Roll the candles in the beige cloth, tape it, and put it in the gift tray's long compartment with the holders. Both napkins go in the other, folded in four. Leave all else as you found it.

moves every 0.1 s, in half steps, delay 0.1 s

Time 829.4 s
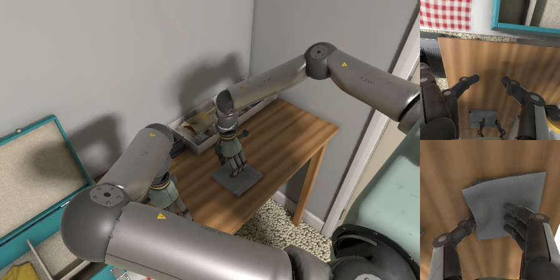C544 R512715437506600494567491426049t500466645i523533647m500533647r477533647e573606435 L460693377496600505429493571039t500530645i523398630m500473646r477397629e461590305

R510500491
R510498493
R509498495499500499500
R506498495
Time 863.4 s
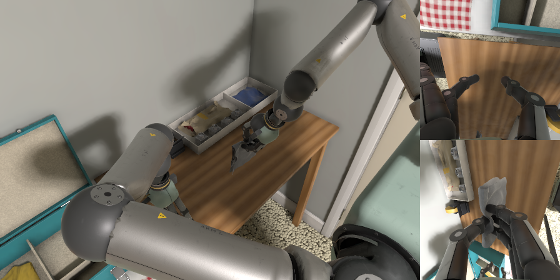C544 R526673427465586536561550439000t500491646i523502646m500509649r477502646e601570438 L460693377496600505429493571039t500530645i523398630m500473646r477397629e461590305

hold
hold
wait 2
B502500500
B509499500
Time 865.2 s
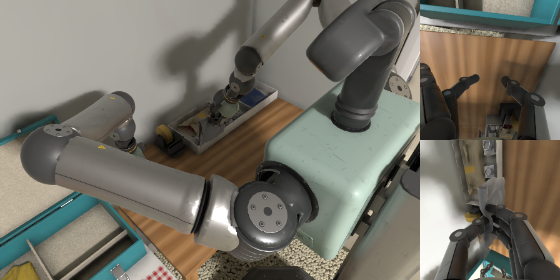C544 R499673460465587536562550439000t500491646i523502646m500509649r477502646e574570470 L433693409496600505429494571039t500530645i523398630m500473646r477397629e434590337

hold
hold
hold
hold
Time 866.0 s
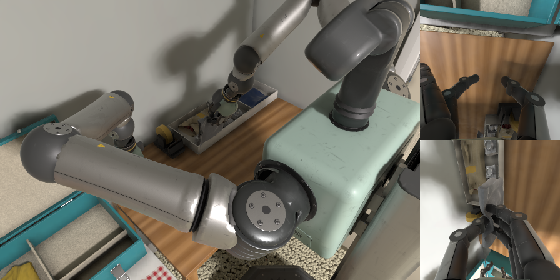C544 R498673460465587536562550439000t500491646i523502646m500509649r477502646e573570471 L432693410496600505429494571039t500530645i523398630m500473646r477397629e433590337

hold
hold
hold
hold
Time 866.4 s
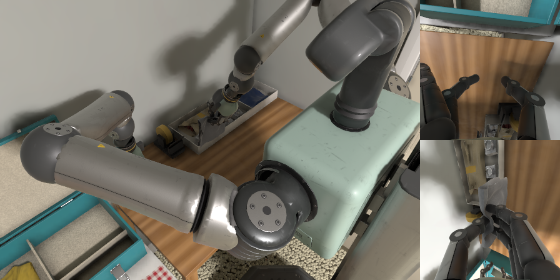C544 R498673460465586536562550439000t500491646i523502646m500509649r477502646e573570471 L432693409496600505429493571039t500530645i523398630m500473646r477397629e433590337

hold
hold
hold
hold
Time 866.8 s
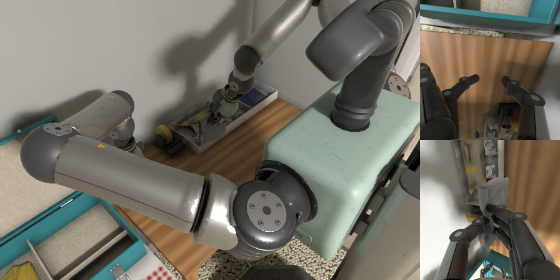C544 R499673460465586536561550439000t500491646i523502646m500509649r477502646e573570471 L432693409496600505429493571039t500530645i523398630m500473646r477397629e433590337

hold
hold
hold
hold
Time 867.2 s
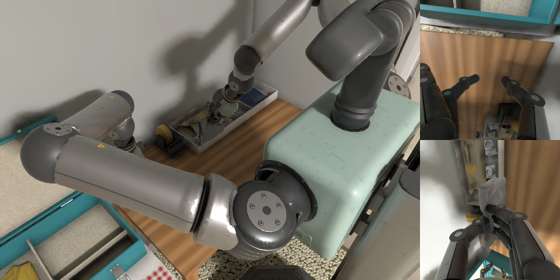C544 R499673460465586536562550439000t500491646i523502646m500509649r477502646e573570471 L432693409496600505429493571039t500530645i523398630m500473646r477397629e433590337

hold
hold
hold
hold
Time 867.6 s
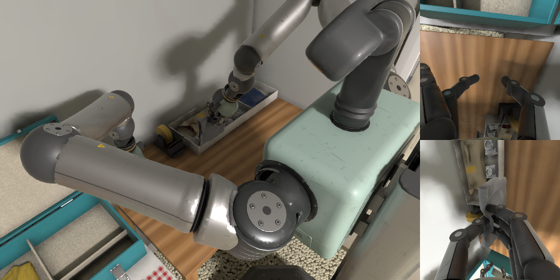C544 R499673460465586536561550439000t500491646i523502646m500509649r477502646e573570471 L432693409496600505429493571039t500530645i523398630m500473646r477397629e433590337

hold
hold
hold
R502498509
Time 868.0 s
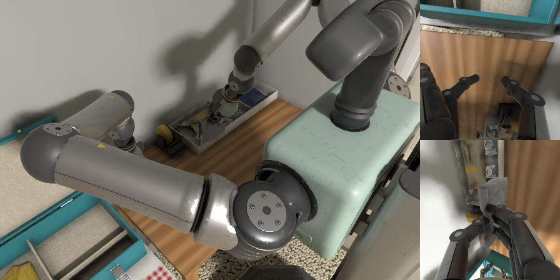C544 R499673460465586536561550439000t500491646i523502646m500509649r477502646e573570471 L432693409496600505429493571039t500530645i523398630m500473646r477397629e433590337

R505498520
R508496536499500499500
R510494547
R511494560497500500500
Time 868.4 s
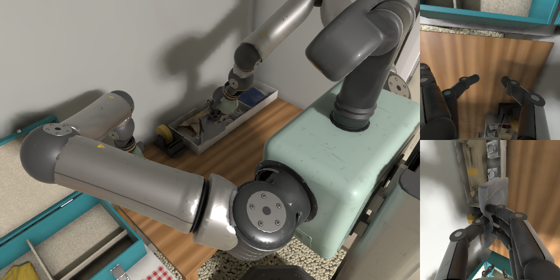C544 R499672465466587536562550439000t500491646i523502646m500509649r477502646e577571473 L432693409496600505429493571039t500530645i523398630m500473646r477397629e433590337

R513494572497500500500
R516494574499500499500e550532525
R516494577499500499500e547536522
R516496574499500499500
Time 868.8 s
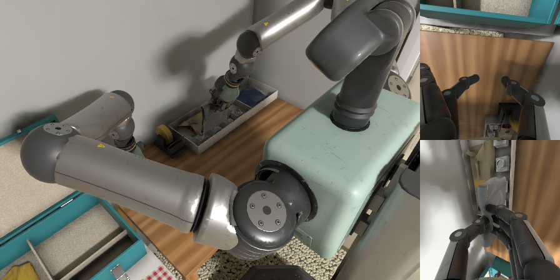C544 R501671480466588534562548438000t500491646i523502646m500509649r477502646e588576478 L432693409496600505429493571039t500530645i523398630m500473646r477397629e433590337

R519498572
R519498569e535532515
R520498568e532536514
R523498571
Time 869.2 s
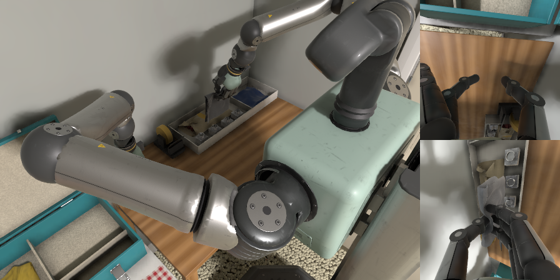C544 R504671494467588534563547438000t500491646i523502646m500509649r477502646e597581481 L432693409496600505429493571039t500530645i523398630m500473646r477397629e433590337

R526500574
R526500576
R526500574
R527500572e515528508
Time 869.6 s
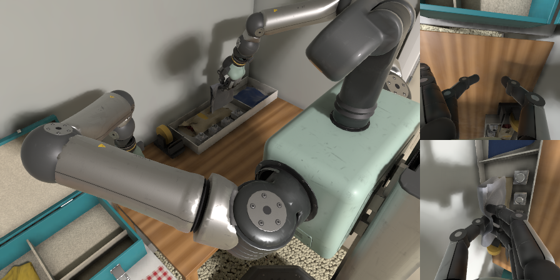C544 R510671513467588534563547438000t500491646i523502646m500509649r477502646e605586483 L432693409496600505429493571039t500530645i523398630m500473646r477397629e433590337

R529500571e512528508
R529502568
R526500562
R528500555
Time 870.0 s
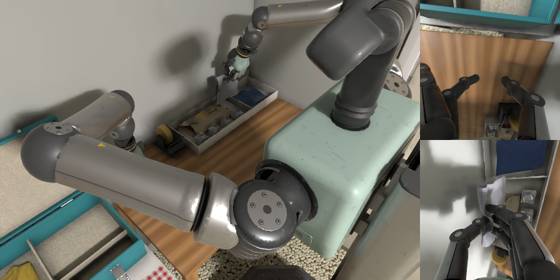C544 R515672529467588534563547438000t500491646i523502646m500509649r477502646e609591484 L432693410496600505429493571039t500530645i523398630m500473646r477397629e433590337

R528500550
R529502547
R530504548
R531506547503502500500
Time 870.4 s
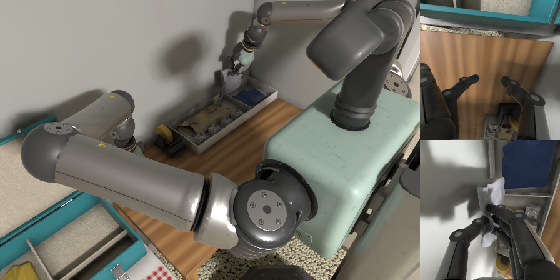C544 R521672541467588534563547438000t500491646i523502646m500509649r477502646e611593484 L432693409496600505429493571039t500530645i523398630m500473646r477397629e433590337

R530506546504502502500
R527504543
R528504540501500501500
R524504532503500503500
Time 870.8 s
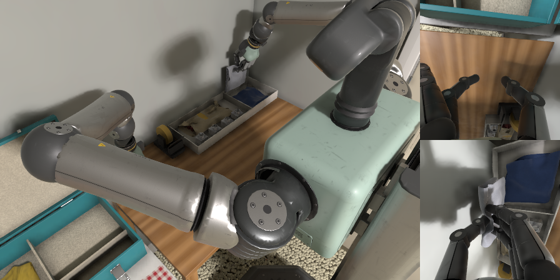C544 R527674551467587535562548438000t500491646i523502646m500509649r477502646e612595484 L433693410496600505429493571039t500530645i523398630m500473646r477397629e433590337

R520504525
R515502519e490498501
R508500512
R504496504
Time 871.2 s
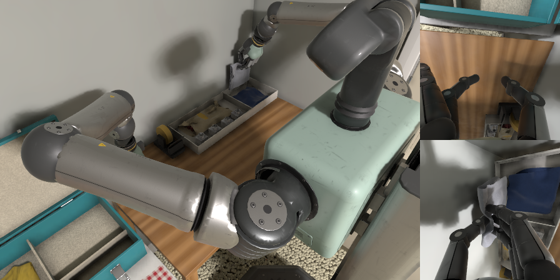C544 R532676558465587536561550439000t500491646i523502646m500509649r477502646e613596484 L433693410496600505429493571039t500530645i523398630m500473646r477397629e433590337

hold
hold
hold
hold
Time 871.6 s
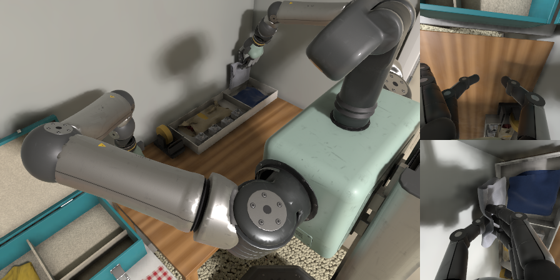C544 R532676559465587536561550439000t500491646i523502646m500509649r477502646e613596484 L432693410496600505429493571039t500530645i523398630m500473646r477397629e433590337

R497496494
hold
hold
hold
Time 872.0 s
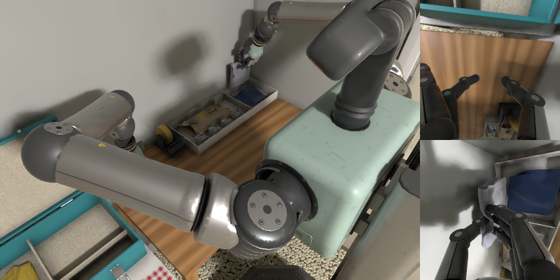C544 R532676559465587536561550439000t500491646i523502646m500509649r477502646e613596484 L432693410496600505429493571039t500530645i523398630m500473646r477397629e433590337

hold
hold
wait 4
R501500499
R503502500
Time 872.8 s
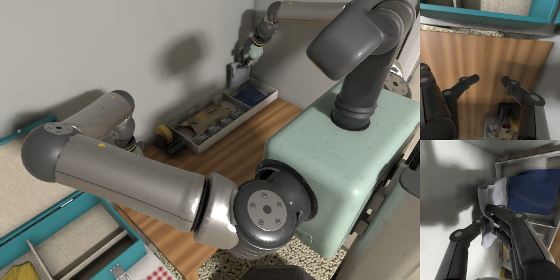C544 R532676559465587536561550439000t500491646i523502646m500509649r477502646e613596484 L433693410496600505429493571039t500530645i523398630m500473646r477397629e433590337

R504506504
R505508506
R505512506e493518504
R505514506e491522505
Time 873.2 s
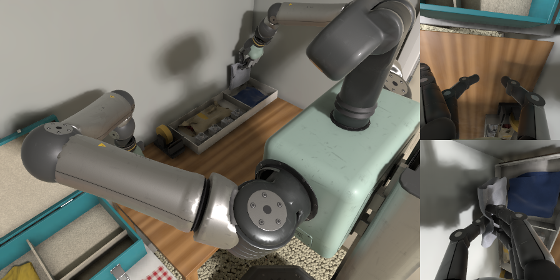C544 R533678560465587536561550439000t500491646i523502646m500509649r477502646e612597484 L433693410496600505429493571039t500530645i523398630m500473646r477397629e433590337

R505514503e493518504
R503510500
R501512499
R501512499
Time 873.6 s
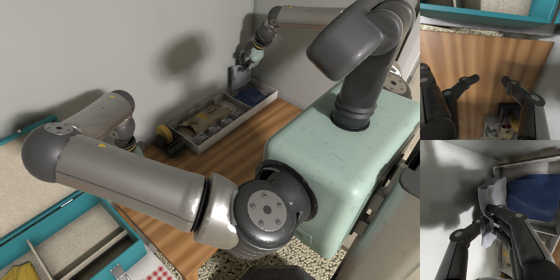C544 R533681561465587536561550439000t500491646i523502646m500509649r477502646e612600485 L433693410496600505429493571039t500530645i523398630m500473646r477397629e433590337

R502514496
R500514497499500499500
R500514497
R500512497
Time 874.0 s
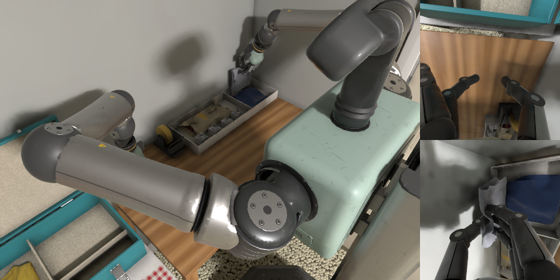C544 R533684562466587535561549438000t500491646i523502646m500509649r477502646e611602485 L433693410496600505429493571039t500530645i523398630m500473646r477397629e433590337

R502510496499500499500
R503510495
R505510493497500497500
R506510492497500497500
